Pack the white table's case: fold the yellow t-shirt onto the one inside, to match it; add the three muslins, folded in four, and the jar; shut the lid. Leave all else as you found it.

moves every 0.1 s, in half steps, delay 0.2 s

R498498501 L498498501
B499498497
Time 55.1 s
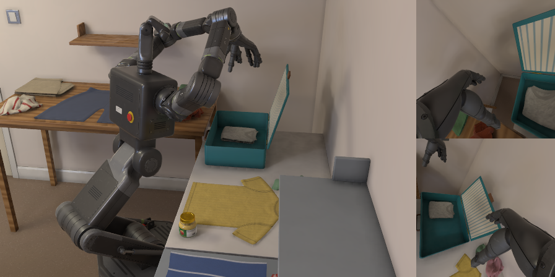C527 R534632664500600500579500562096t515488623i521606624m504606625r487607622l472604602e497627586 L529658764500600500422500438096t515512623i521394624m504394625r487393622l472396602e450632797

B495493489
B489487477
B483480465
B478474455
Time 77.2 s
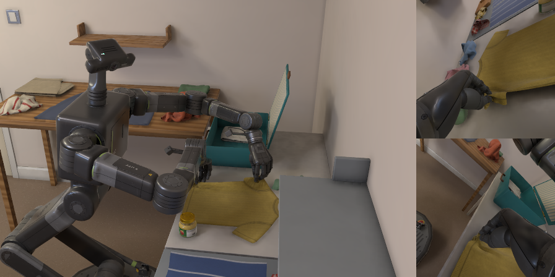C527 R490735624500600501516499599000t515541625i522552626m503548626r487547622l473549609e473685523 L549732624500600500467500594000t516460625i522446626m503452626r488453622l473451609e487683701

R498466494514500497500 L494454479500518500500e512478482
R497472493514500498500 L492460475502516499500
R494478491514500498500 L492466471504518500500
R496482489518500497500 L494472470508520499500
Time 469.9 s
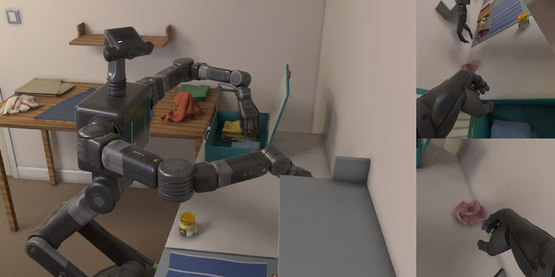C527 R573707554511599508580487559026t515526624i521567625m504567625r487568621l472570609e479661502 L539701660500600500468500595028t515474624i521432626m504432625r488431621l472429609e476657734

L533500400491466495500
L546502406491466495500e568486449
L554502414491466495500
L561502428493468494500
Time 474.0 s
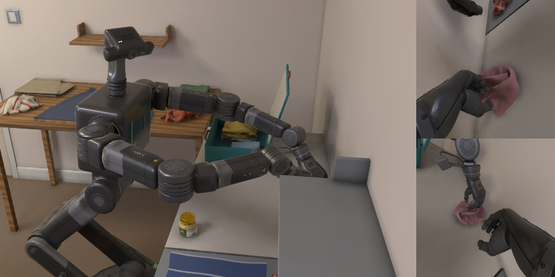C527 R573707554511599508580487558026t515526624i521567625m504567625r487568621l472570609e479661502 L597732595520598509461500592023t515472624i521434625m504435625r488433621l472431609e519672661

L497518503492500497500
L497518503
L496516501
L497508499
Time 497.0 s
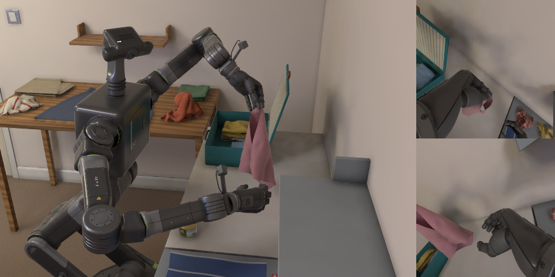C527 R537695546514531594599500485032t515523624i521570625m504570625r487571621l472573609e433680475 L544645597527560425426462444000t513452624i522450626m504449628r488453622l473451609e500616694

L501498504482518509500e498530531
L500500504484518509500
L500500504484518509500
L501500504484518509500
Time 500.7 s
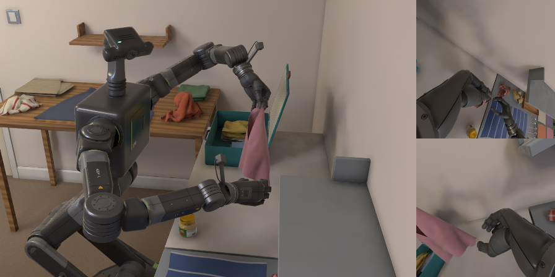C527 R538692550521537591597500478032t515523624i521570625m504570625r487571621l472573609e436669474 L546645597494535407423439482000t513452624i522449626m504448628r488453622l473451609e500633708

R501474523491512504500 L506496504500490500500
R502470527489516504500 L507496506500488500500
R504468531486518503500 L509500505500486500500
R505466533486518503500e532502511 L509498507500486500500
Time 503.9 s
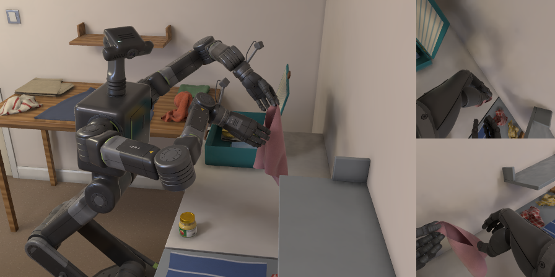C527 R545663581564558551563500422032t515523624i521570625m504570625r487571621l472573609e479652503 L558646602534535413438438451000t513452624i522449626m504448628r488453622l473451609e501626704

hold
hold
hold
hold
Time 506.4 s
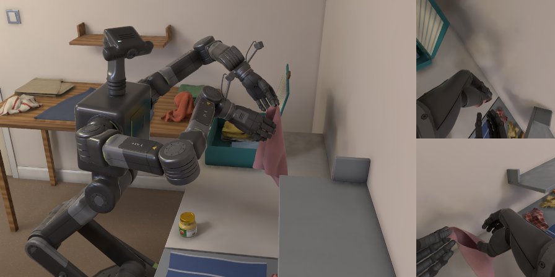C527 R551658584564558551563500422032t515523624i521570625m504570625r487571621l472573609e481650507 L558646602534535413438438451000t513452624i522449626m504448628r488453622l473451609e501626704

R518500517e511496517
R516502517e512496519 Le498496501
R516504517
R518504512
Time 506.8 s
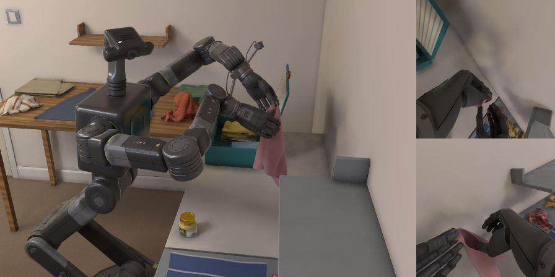C527 R555658588564558551563500422032t515523624i521570625m504570625r487571621l472573609e484649510 L558646602534535413438438451000t513452624i522449626m504448628r488453622l473451609e501627704

R516508508
R519512503
R517514500
R512510497
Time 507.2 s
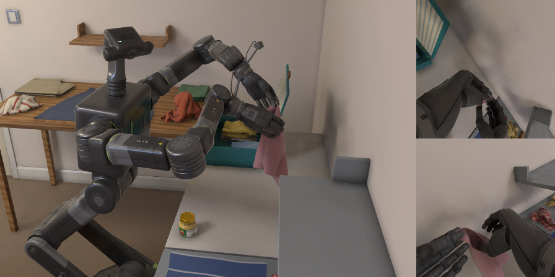C527 R558660590564558551563500422032t515523624i521570625m504570625r487571621l472573609e486649514 L558646602534535413438438451000t513452624i522449626m504448628r488453622l473451609e500626704

hold
hold
hold
hold
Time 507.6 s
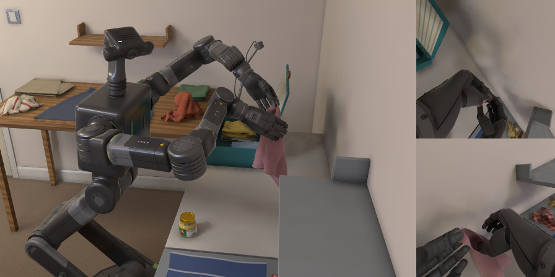C527 R561662590564558551563500422032t515523624i521570625m504570625r487571621l472573609e486651514 L558646602534535413438438451000t513452624i522449626m504448628r488453622l473451609e500626704

hold
hold
hold
hold
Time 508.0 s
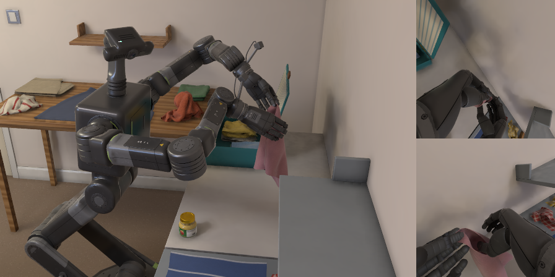C527 R561662590564558551563500422032t515523624i521570625m504570625r487571621l472573609e486651514 L558646602534535413438438451000t513452624i522449626m504448628r488453622l473451609e500626704

hold
hold
hold
hold
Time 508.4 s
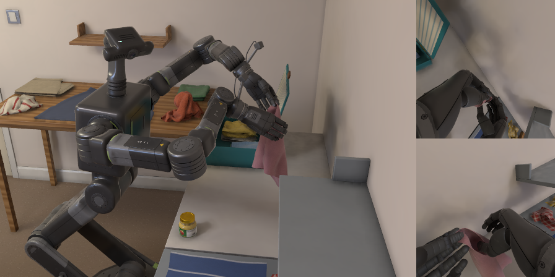C527 R561662590564558551563500422032t515523624i521570625m504570625r487571621l472573609e486651514 L558646602534535413438438451000t513452624i522449626m504448628r488453622l473451609e500626704

hold
hold
hold
hold
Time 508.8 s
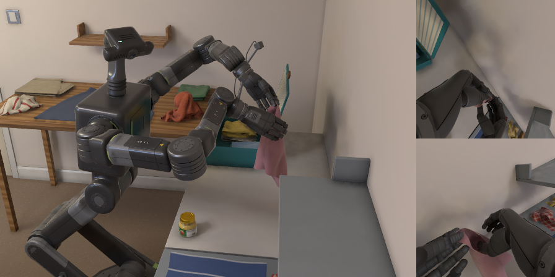C527 R561662590564558551563500422032t515523624i521570625m504570625r487571621l472573609e486651514 L558646602534535413438438451000t513452624i522449626m504448628r488453622l473451609e500626704

hold
hold
hold
hold
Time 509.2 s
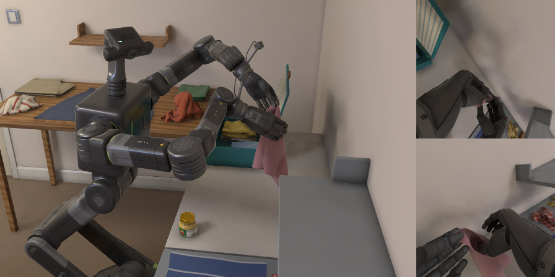C527 R561662590564558551563500422032t515523624i521570625m504570625r487571621l472573609e486651514 L558646602534535413438438451000t513452624i522449626m504448628r488453622l473451609e500626704

hold
hold
hold
hold
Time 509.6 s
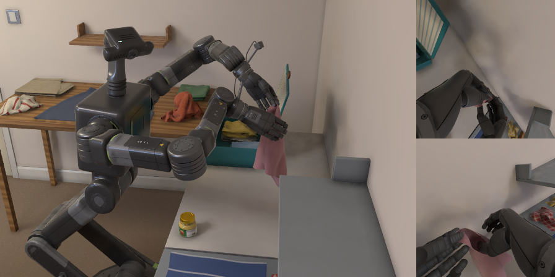C527 R561662590564558551563500422032t515523624i521570625m504570625r487571621l472573609e486651514 L558646602534535413438438451000t513452624i522449626m504448628r488453622l473451609e500626704

hold
hold
hold
hold
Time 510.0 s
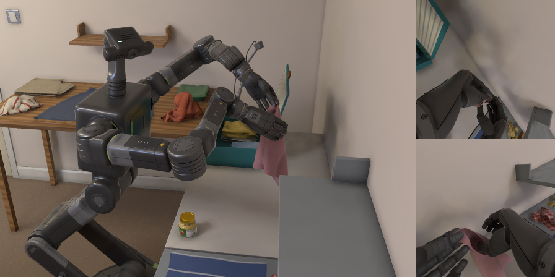C527 R561662590564558551563500422032t515523624i521570625m504570625r487571621l472573609e486651514 L558646602534535413438438451000t513452624i522449626m504448628r488453622l473451609e500626704

hold
hold
hold
hold
hold
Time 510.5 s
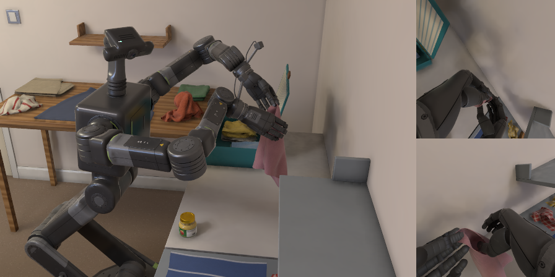C527 R561662590564558551563500422032t515523624i521570625m504570625r487571621l472573609e486651514 L558646602534535413438438451000t513452624i522449626m504448628r488453622l473451609e500626704

R497510497
R494522496
R493532494
R493532494e496516491
R495532493e496514491
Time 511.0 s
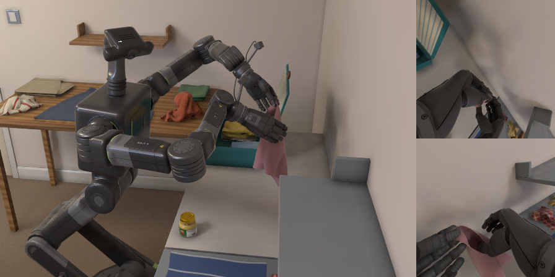C527 R560665590564558551563500422032t515523624i521570625m504570625r487571621l472573609e486652514 L558646602534535413438438451000t513452624i522449626m504448628r488453622l473451609e500626704

R495532493
R495532493502498499500
R496530495
R495532493501498497500
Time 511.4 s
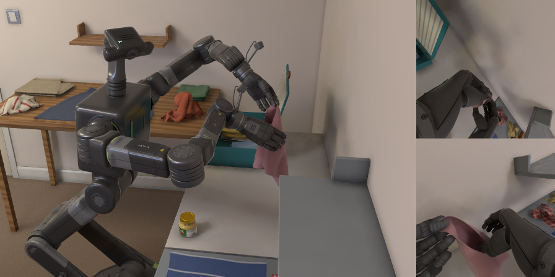C527 R560672589564558551563500422032t515523624i521570625m504570625r487571621l472573609e486655512 L558646602534535413438438451000t513452624i522449626m504448628r488453622l473451609e500626704

R495532493501498497500
R494532491503498497500
R493530494503498497500e491518489
R493530494503498497500e492516490
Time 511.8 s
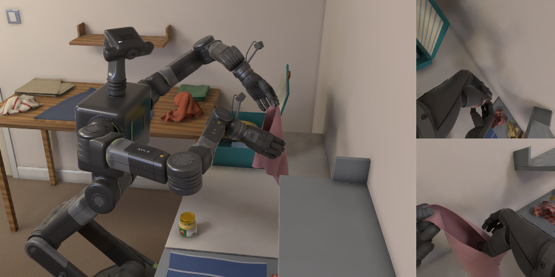C527 R560678588564556553564500423032t515523624i521570625m504570625r487571621l472573609e484660510 L558646602534535413438438451000t513452624i522449626m504448628r488453622l473451609e500626704

R495530493
R496534491503500497500
R496532491503498497500
R495532493503498497500
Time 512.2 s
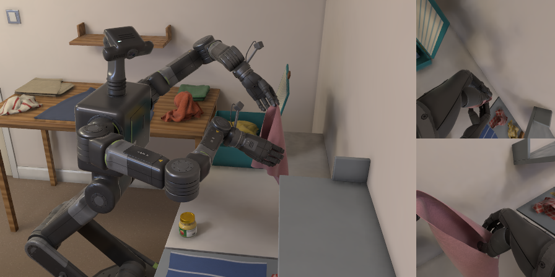C527 R559684587564554554565500424032t515523624i521570625m504570625r487571621l472573609e483664508 L558646602534535413438438451000t513452624i522449626m504448628r488453622l473451609e500626704

R495530493
R496518495
hold
hold
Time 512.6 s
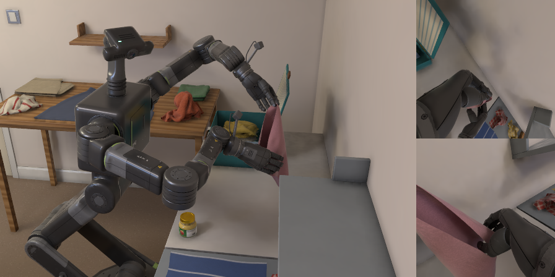C527 R558691586565552556565500424032t515523624i521570625m504570625r487571621l472573609e481669507 L558646602534535413438438451000t513452624i522449626m504448628r488453622l473451609e500626704

hold
hold
hold
hold
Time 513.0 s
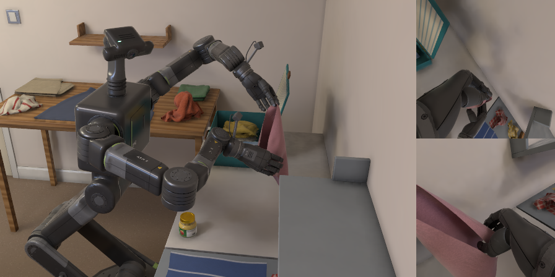C527 R558691586565552556565500424032t515523624i521570625m504570625r487571621l472573609e481670506 L558646602534535413438438451000t513452624i522449626m504448628r488453622l473451609e500626704

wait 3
R497504497501498497500
R496514495503496497500
R495520493
R495522493503498497500
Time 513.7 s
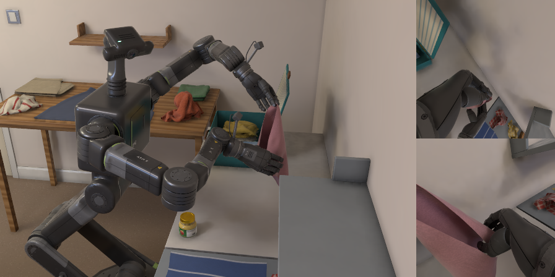C527 R558691586565552556566500425032t515523624i521570625m504570625r487571621l472573609e481670506 L558646602534535413438438451000t513452624i522449626m504448628r488453622l473451609e500626704

R495520493503498497500e488530492
R495522493503498497500e485536491
R495520493503498497500
R495518493503498497500
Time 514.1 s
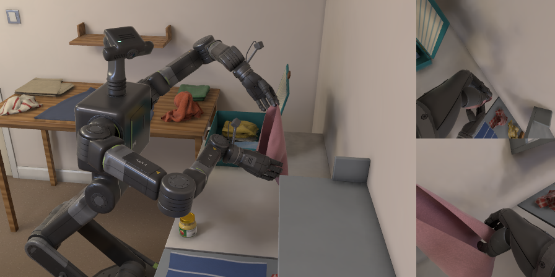C527 R558696585565549558567500426032t515523624i521570625m504570625r487571621l472573609e478675504 L558646602534535413438438451000t513452624i522449626m504448628r488453622l473451609e500626704

hold
hold
hold
hold
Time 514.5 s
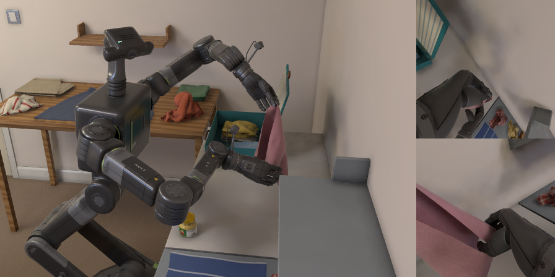C527 R557700584564547560568500427032t515523624i521570625m504570625r487571621l472573609e476679503 L558646602534535413438438451000t513452624i522449626m504448628r488453622l473451609e500626704

hold
R497498499t500506500i500495500m500495500r500495500l500495500
R494498502
R493498503t500506500i500495500m500495500r500495500l500495500
R493500505t500505500i500495500m500495500r500495500l500495500e497516503
R493498503t500504500i500495500m500495500r500495500l500495500e495522504
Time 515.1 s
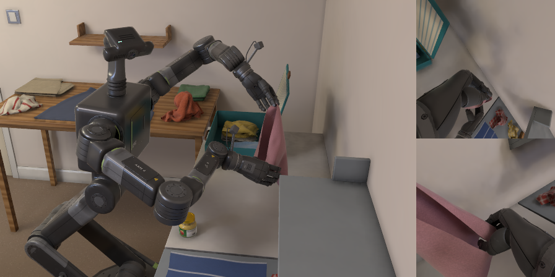C527 R557700584565547560568500427023t515528625i521566625m504566625r487566621l472568609e476679503 L558646602534535413438438451000t513452624i522449626m504448628r488453622l473451609e500626704

R493500503t500504500i500495500m500495500r500495500l500494500e495524504
R493496503t500505500i500495500m500495500r500495500l500494500e497514503
R493500505t500505500i500494500m500495500r500495500l500494500
Rt500505500i500494500m500495500r500495500l501494500
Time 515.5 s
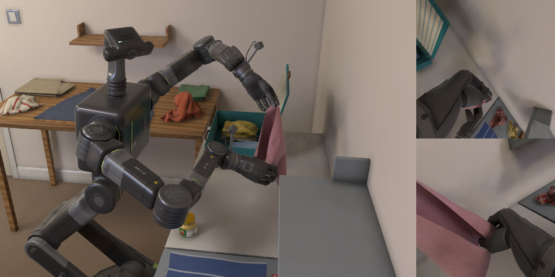C527 R556700585565547560568500427011t515533625i521560626m504560625r487560621l472561609e475683504 L558646602534535413438438451000t513452624i522449626m504448628r488453622l473451609e500626704

Rt500505500i500494500m500495500r500495500l501494500
R497498499t500505500i500494500m500495500r500495500l500494500
Rt500505500i500494499m500495500r500495500l500494500
Rt500508499i500493498m500494499r500495500
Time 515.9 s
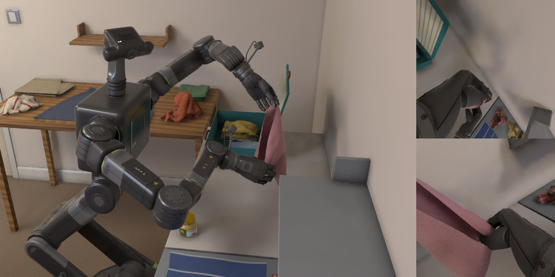C527 R556700585565547560568500427000t515538625i521554626m504554626r487554622l473554610e475684504 L558646602534535413438438451000t513452624i522449626m504448628r488453622l473451609e500626704

Rt500511497i499493498m500497499r500495500
Rt502527489i498485494m501493496
Rt505540479i497478489m501489494
Rt505544474i496475487m501487492
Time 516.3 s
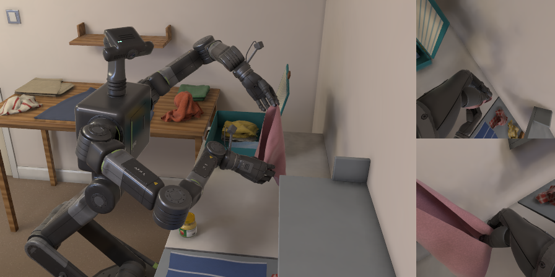C527 R556700585565547560568500427000t515538626i522551626m504551626r487548622l472549610e475684504 L558646602534535413438438451000t513452624i522449626m504448628r488453622l473451609e500626704

Rt505543475m501488493
Rm501491495
Rt506539477
hold
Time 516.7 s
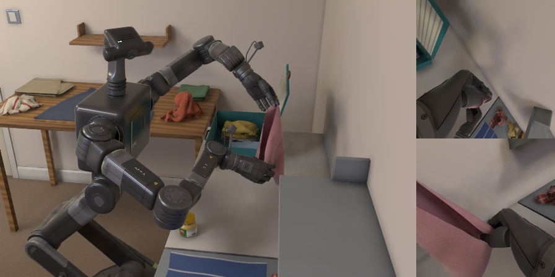C527 R556700585565547560568500427000t515543624i522553626m503547624r487547622l472549610e475684504 L558646602534535413438438451000t513452624i522449626m504448628r488453622l473451609e500626704

hold
hold
hold
hold
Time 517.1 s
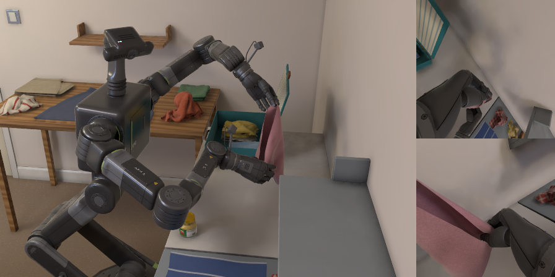C527 R556700585565547560568500427000t515543624i522553626m503547624r487547622l472549610e475684504 L558646602534535413438438451000t513452624i522449626m504448628r488453622l473451609e500626704

hold
hold
hold
hold
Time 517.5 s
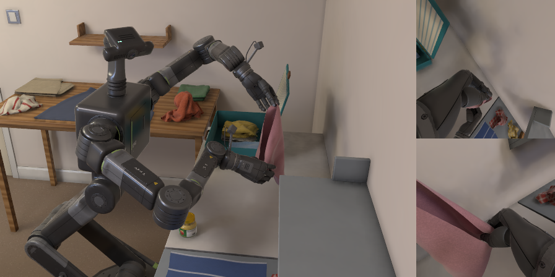C527 R556700585565547560568500427000t515543624i522553626m503547624r487547622l472549610e475684504 L558646602534535413438438451000t513452624i522449626m504448628r488453622l473451609e500626704

R494490485497494503500 L496498501505510496500
R489486472493490505500 L493500505509520494500
R487480462490488508500 L493502509510524494500
R485482467490486508500 L490502508509526494500
R485478469490486508500e479458463 L489504511508526493500
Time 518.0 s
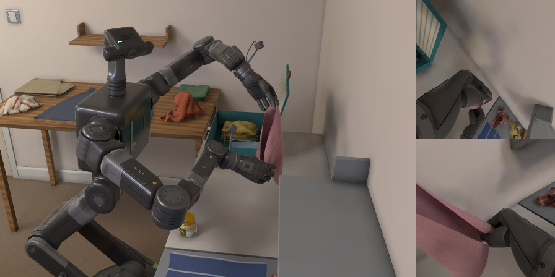C527 R555699583562550561570500429000t515544624i522553626m503547624r487547622l472549610e474682501 L557646603529537412434441453000t513452624i522449626m504448628r488453622l473451609e500627705

R482480471490486508500 L487506512508526493500
R481478473489486509500 L487506512510524492500
R481480475489486511500 L486506512510524494500
R480478478487486512500 L484508515510526492500
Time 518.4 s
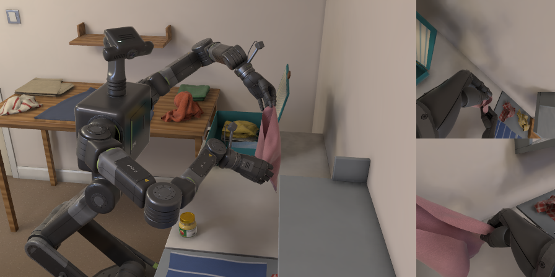C527 R552696577553557563577499436000t515544624i522553626m503547624r487547622l472549610e469674494 L555647605515541410424446462000t513451624i522449626m504448628r488453622l473451609e499630709

R478476479486484512500 L485510517509526490500
R475474482484482513500 L481512518509526490500
R474474483484482513500 L480514519508524493500
R470474484484482513500 L479516522508524493500
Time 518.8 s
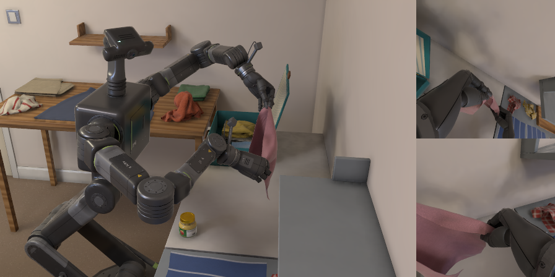C527 R548692572542566562582500443000t515544624i522553626m503547624r487547622l472549610e466667489 L552650607503546411416453473000t512451624i522449626m504448628r488453622l473451609e497633713

R467474483484484513500 L479516523507524491500
R469472487484482513500 L477516524509526490500
R468472491484482513500e491456493 L475518523509526490500e482514525
R470472495484482513500 L474520521509524490500
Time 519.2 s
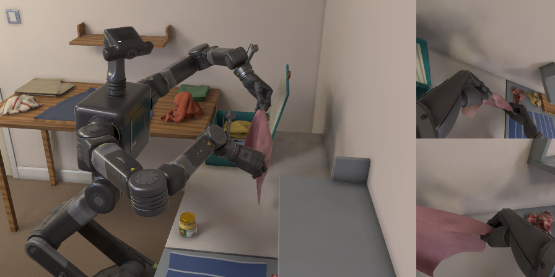C527 R542688569529576559588502453000t515544624i522553626m503547624r487547622l472549610e463659486 L548653612491551415410459485000t512450623i522449626m504447628r488453622l473451609e494638717

R471472499484484513500 L476518521507524491500
R473470502484482515500 L478516520507524491500
R474470504484482515500 L477518518507524491500
R474470506484482515500 L474518517509522490500
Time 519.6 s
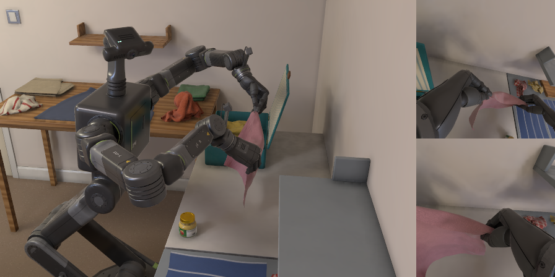C527 R536683567515584553593506464000t515544624i522553626m503547624r487547622l472549610e461651485 L543657616481557420406466498000t512450623i522449626m504447628r488453622l473451609e491641721

R474468506484482515500 L474518515509522490500
R473466507484482515500 L474516515509522490500
R473466507486482514500 L474516515507522491500
R473468509486482514500 L472518516507522491500
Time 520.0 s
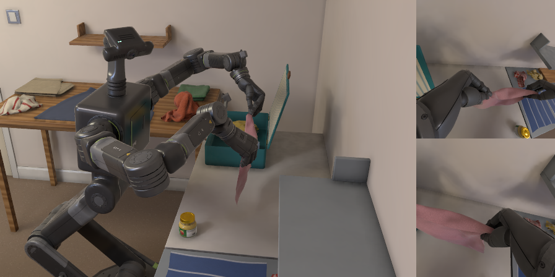C527 R530678568500590544596512474000t515545624i522553626m503547624r487547622l472549610e463645488 L539661620473563427405472511000t512450623i522449626m504447628r488453622l473451609e488644724

R499500498502502499500 L497498497500500500500
hold
hold
hold
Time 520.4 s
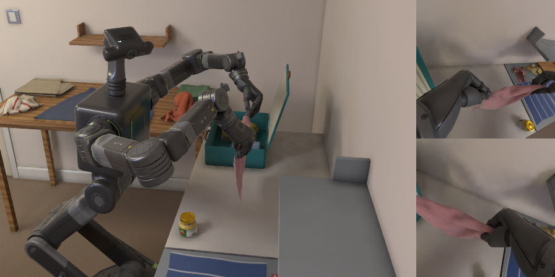C527 R527673569491592538597517481000t515545624i522553626m503547624r487547622l472549610e465641490 L537663622470565430405474517000t512450623i522449626m504447628r488453622l473451609e487645725

hold
hold
hold
hold
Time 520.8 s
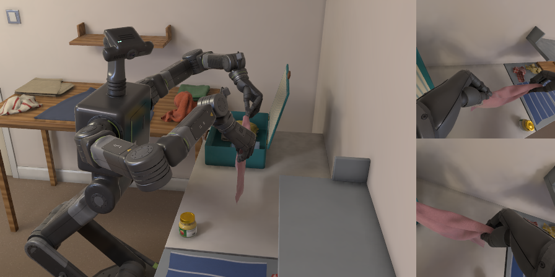C527 R528675568494591541596516479000t515545624i522553626m503547624r487547622l472549610e464643489 L537663621470565430405474517000t512450623i522449626m504447628r488453622l473451609e487645725

L497498499
hold
hold
hold
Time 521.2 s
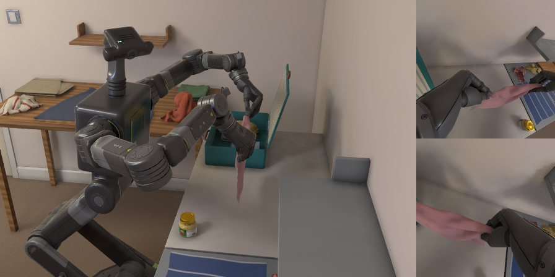C527 R528675568494591541596516479000t515545624i522553626m503547624r487547622l472549610e464643489 L537663622470565430405474517000t512450623i522449626m504447628r488453622l473451609e487645725

hold
hold
hold
hold
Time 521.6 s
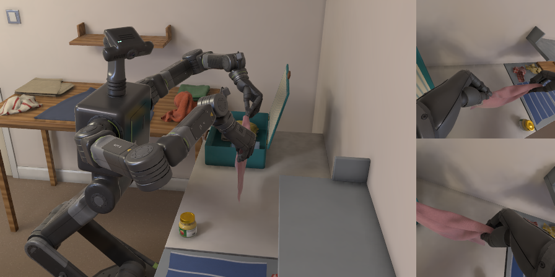C527 R528675569494591541596516479000t515545624i522553626m503547624r487547622l472549610e464643489 L537663622470565430405474517000t512450623i522449626m504447628r488453622l473451609e487645725

hold
hold
hold
hold
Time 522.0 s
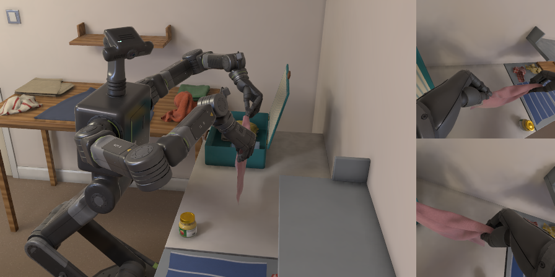C527 R528675569494591541596516479000t515545624i522553626m503547624r487547622l472549610e464643489 L537663622470565430405474517000t512450623i522449626m504447628r488453622l473451609e487645725

hold
hold
hold
hold
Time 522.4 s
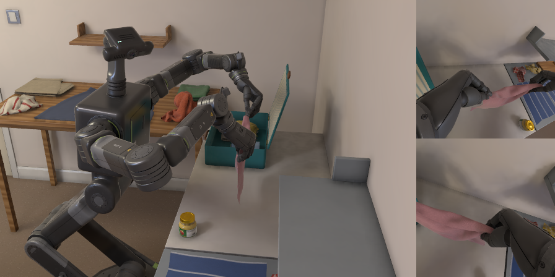C527 R528675569494591541596516479000t515545624i522553626m503547624r487547622l472549610e464643489 L537663622470565430405474517000t512450623i522449626m504447628r488453622l473451609e487645725

hold
hold
hold
hold
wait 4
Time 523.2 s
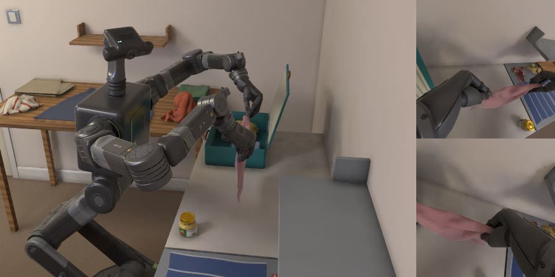C527 R528675569494591541596516479000t515545624i522553626m503547624r487547622l472549610e464643489 L537663622470565430405474517000t512450623i522449626m504447628r488453622l473451609e487645725

hold
hold
hold
hold
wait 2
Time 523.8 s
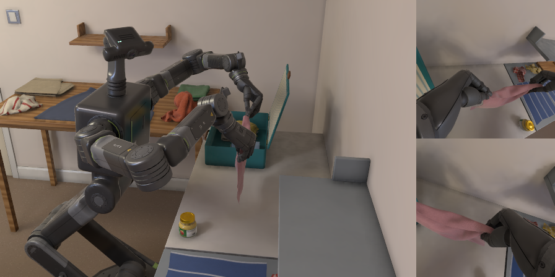C527 R528675569494591541596516479000t515545624i522553626m503547624r487547622l472549610e464643489 L537663622470565430405474517000t512450623i522449626m504447628r488453622l473451609e487645725

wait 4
R496498501499494507500 L494500500503506503500
R493496503497490514500 L491502499504514505500
R493494503499488518500 L491504499505518507500
R492494501499490518500 L491504499506518509500
R493496503499490518500 L491502499507518508500
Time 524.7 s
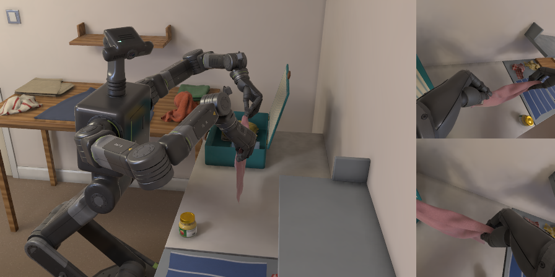C527 R527675569487591539596522482000t515545624i522553626m503547624r487547622l472549610e465643490 L536664622465565433407472522000t513450623i522449626m504447628r488453622l473451609e488645725

R491496504497488519500 L488502498507518508500
R497498499499500498500 L496498500500500500500
hold
hold
